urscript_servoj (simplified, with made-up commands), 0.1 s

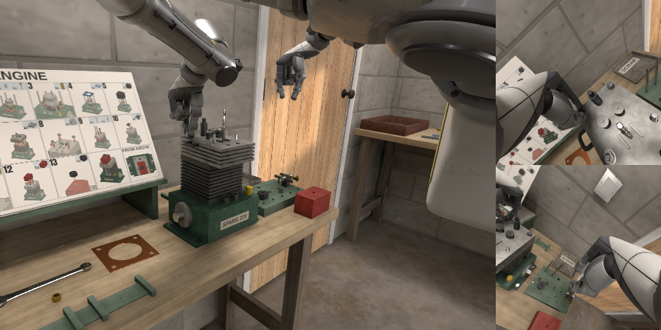R joints 110 81 -109 134 61 -58 87, 592 -247 352, 0 0 -100, 100 -1 0, 11, tips 15 31 134, 16 70 135, 7 47 80, -11 44 71. L joints 95 43 -97 106 55 -58 87, 697 16 255, 0 -1 -100, -98 20 0, 2, tips 16 -38 134, 18 -63 135, 7 -49 68, -11 -46 60. Torso joints 692. Base. Camera 42 512 422, 64 -71 -29, -73 -68 6
right: servoj([1.9159, 1.4138, -1.8999, 2.3436, 1.0695, -1.0187, 1.5143])
right: rq_move(228)
right: set_thumb([0.015, 0.031, 0.134])
right: set_index([0.016, 0.070, 0.135])
right: set_middle([0.007, 0.047, 0.080])
right: set_ring([-0.011, 0.044, 0.071])
left: servoj([1.6532, 0.7499, -1.6936, 1.8503, 0.9627, -1.0140, 1.5226])
left: rq_move(249)
left: set_thumb([0.016, -0.038, 0.134])
left: set_index([0.018, -0.063, 0.135])
left: set_middle([0.007, -0.049, 0.068])
left: set_ring([-0.011, -0.046, 0.060])
set_torso([0.692])
set_base([0.000, 0.000, 0.0000])

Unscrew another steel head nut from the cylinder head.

right: servoj([1.9151, 1.4135, -1.9002, 2.3431, 1.0684, -1.0180, 1.5146])
right: set_thumb([0.015, 0.032, 0.134])
right: set_index([0.016, 0.069, 0.135])
left: servoj([1.6828, 0.6378, -1.6821, 1.8001, 1.0337, -1.3303, 1.9159])
left: rq_move(255)
left: set_thumb([0.017, -0.049, 0.131])
left: set_index([0.019, -0.055, 0.132])
left: set_ring([-0.011, -0.045, 0.061])
set_base([0.000, 0.000, 0.0002])
